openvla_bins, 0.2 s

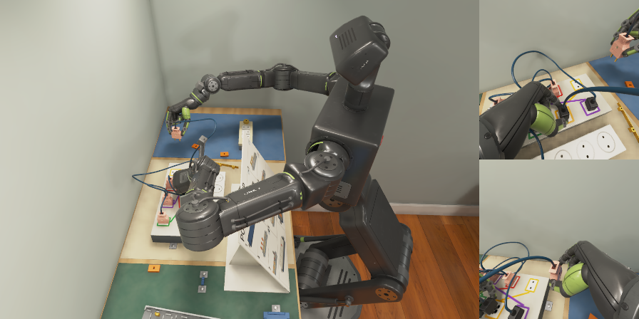R -238 -104 1263, -13 99 5, -99 -13 7, 17, tips 15 23 124, 16 66 125, 7 45 63, -10 43 55, -22 42 50. L -171 80 1182, 15 29 94, 99 -8 -14, 11, tips 15 -29 124, 16 -64 125, 7 -45 63, -10 -43 56, -22 -41 51. Base. Camera 1768, 1 -72 -70

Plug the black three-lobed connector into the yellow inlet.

128 128 128 128 128 128 5 128 128 128 128 128 128 128 128 128 128 128 128 128 128 128 128 130 129 127 129 127 0 128 128 128 128 128 128 128 128 128 128 128 128 128 128 128 128 128 128
